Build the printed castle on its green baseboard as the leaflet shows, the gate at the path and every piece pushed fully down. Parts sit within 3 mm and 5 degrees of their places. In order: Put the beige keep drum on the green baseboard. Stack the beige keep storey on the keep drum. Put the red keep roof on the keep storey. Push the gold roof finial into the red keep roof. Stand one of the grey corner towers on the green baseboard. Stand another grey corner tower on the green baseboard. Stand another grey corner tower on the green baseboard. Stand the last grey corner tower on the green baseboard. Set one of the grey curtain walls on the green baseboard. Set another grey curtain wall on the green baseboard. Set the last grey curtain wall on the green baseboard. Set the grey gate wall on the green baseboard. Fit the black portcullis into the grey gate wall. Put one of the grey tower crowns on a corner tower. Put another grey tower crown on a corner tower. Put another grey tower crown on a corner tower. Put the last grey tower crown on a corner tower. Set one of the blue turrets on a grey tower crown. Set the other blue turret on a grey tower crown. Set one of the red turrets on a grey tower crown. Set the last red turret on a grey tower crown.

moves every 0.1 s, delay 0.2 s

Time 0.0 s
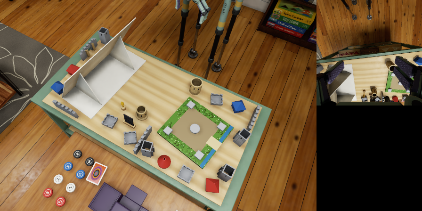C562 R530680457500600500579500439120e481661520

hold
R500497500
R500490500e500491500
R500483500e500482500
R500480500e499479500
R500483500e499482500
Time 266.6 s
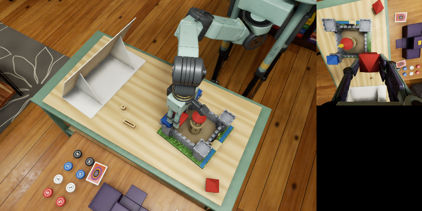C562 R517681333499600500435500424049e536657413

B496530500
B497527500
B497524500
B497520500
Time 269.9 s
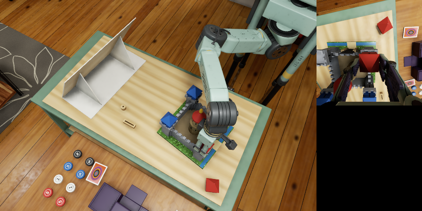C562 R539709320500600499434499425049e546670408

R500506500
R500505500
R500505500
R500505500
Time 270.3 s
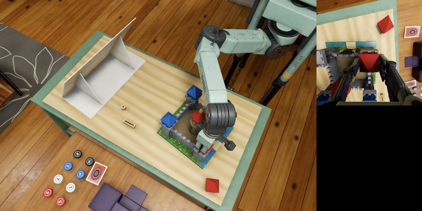C562 R539712320500600499434499425049e545671409

R500504500
R500502500
hold
hold
R500502500500500500514
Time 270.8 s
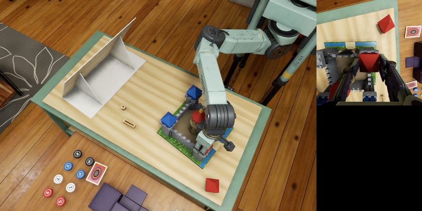C562 R539713320500600499434500425049e545672409

hold
hold
R500500500
hold
hold
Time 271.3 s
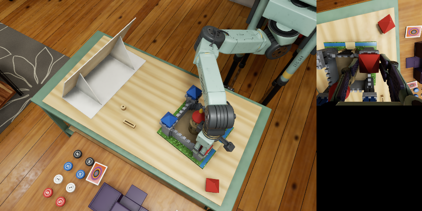C562 R539714320500600499434500425063e545672409

hold
hold
R500494500
R500486500
R501475499
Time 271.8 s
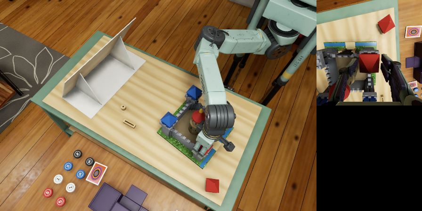C562 R539713320500600499434500425063e545671409

R502467496500498500500
R504468488500493500500
R507475478500488500500
R509489472500485500500
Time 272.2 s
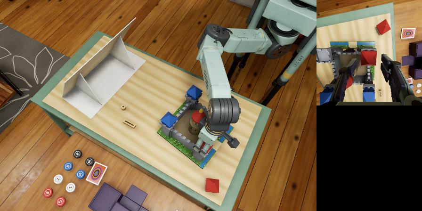C562 R540700318500600499438499422063e549666404

R510503470500484500500
R510519470500484501500
R509531471500484501500
R509538471500484500500
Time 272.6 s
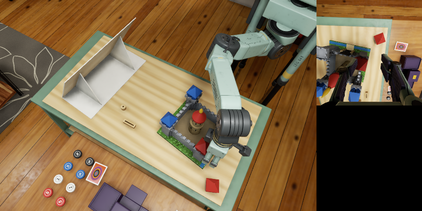C562 R544701305501600500458500409063e555668391

R509540471500484500500
R508538474499486501500
R507533479499489501500
R504523488500493501500
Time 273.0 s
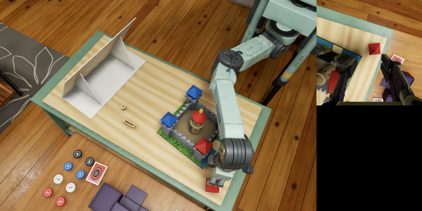C562 R548718293501600500480500402063e559677380

R502514495499497500500
R501507499
R500503500
R500501499500500500500
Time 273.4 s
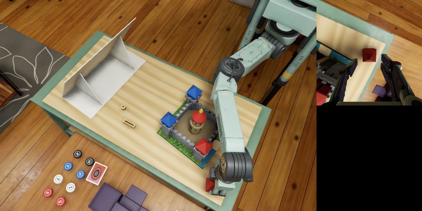C562 R549725290500600500487500401063e559680378

hold
hold
hold
R500504500
R499509500500500501500
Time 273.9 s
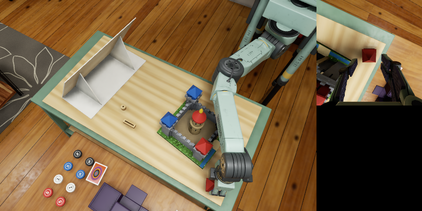C562 R549725289500600500487500401063e560681378

R499516500
R500521500
R500524500
R500523500
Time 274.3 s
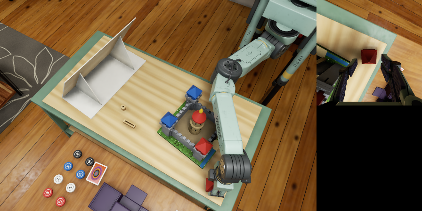C562 R549732289499600500487500401063e558683378

R500517500
R500511500
hold
R500501500
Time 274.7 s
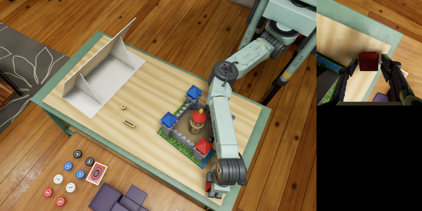C562 R549740289499600500487500401063e557687379

R500500500500500500475
hold
hold
hold
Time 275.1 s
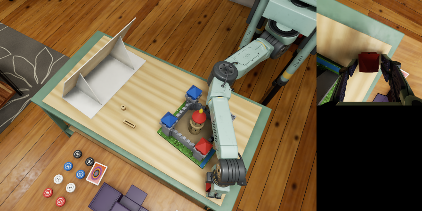C562 R549740289499600500487500401057e557687379

hold
hold
hold
hold
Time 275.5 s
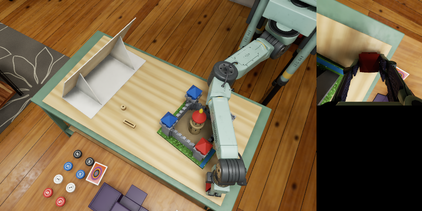C562 R549740289499600500487500401049e557687379

hold
hold
R500493500
R500485501
R504475505500501500500
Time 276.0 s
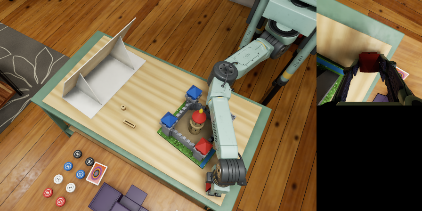C562 R549740289499600500487500401049e557687379

R508468511500503500500
R514468523500507500500
R519471533501510499500
R521472539501511499500
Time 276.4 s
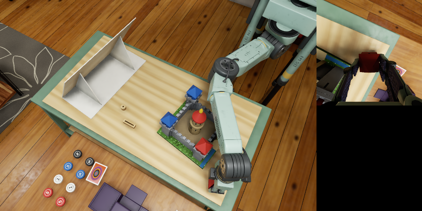C562 R551728293499600500483499401049e555680384

R520473541501511499500
R519472543501511499500
R516472544501511499500
R513473545501512499500
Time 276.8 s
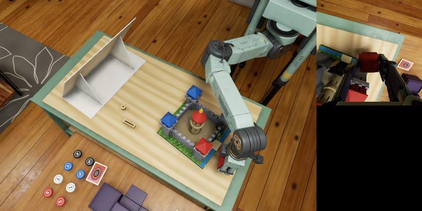C562 R560716310499600500467499406049e548672400

R511473545501512499500
R508473544501511499500
R505474545501511499500
R502483544500511499500
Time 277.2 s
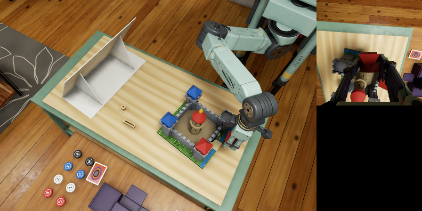C562 R566704329499600500451499413049e545664417

R500495540500510499500
R499511532501508499500
R499522525501506499500
R499522514501503499500
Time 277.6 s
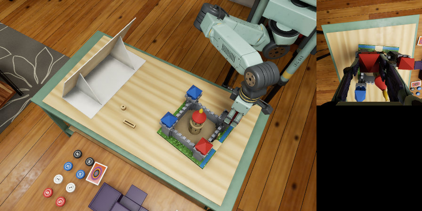C562 R567699348499600499438499421049e544663434

R500514504
R500508500
R500504500
R500502500
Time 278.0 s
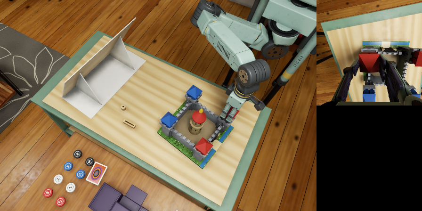C562 R567707353500600500435500424049e542666438

hold
hold
hold
R500501500
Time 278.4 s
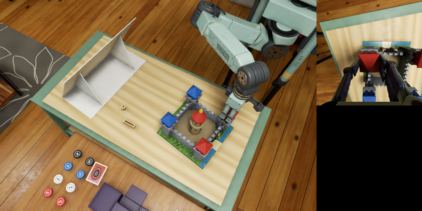C562 R567708353500600500435500424049e542666438

R499502500500501500500
R499504500
R500505500
R501506500
R500505500
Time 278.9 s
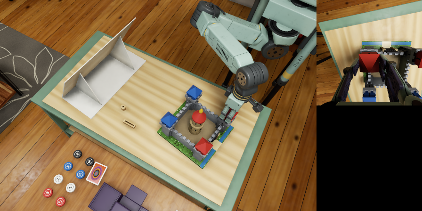C562 R566710353500600500435500424049e542667438

R500505500
R500505500
R500506500
R500505500
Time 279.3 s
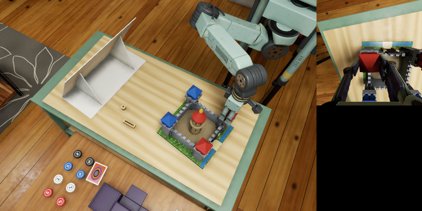C562 R566712353500600500435500424049e542668438

R500503500
hold
hold
R500502500500500500514
hold
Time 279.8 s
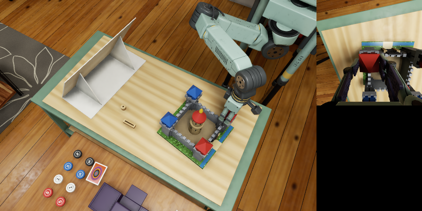C562 R566714353500600500435500424049e541668438

hold
hold
hold
hold
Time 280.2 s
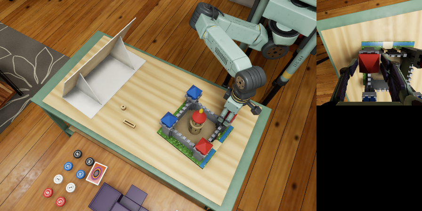C562 R566714353500600500435500424063e541669438

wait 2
R500494500
R500487500
R501478500
R502469501
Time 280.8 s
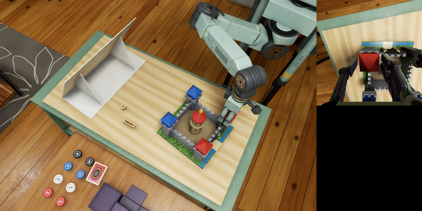C562 R566711353500600500435500424063e542668438

R509468504
R518472508
R528476511
R535479514
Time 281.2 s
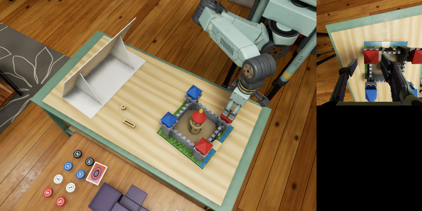C562 R571698354500600500435500424063e545661438

R535481514
R531484512e505491498
R522489508e500500494
R512494505e497505493
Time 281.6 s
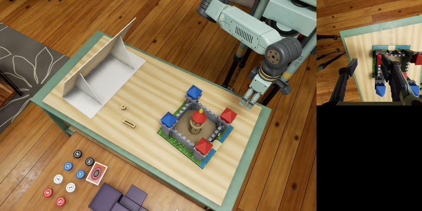C562 R585689360499600500435499424063e548655438

R506497503
hold
R501500500
hold
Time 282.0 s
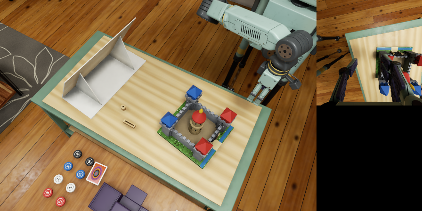C562 R589688362500600500435500424063e547656436

hold
hold
hold
hold
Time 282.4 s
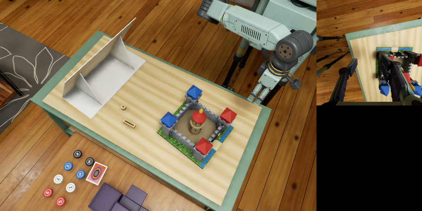C562 R589688362500600500435500424063e547656436

hold
hold
hold
hold
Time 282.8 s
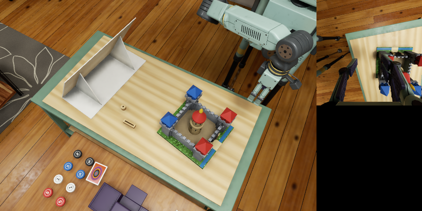C562 R589688362500600500435500424063e547656436

done
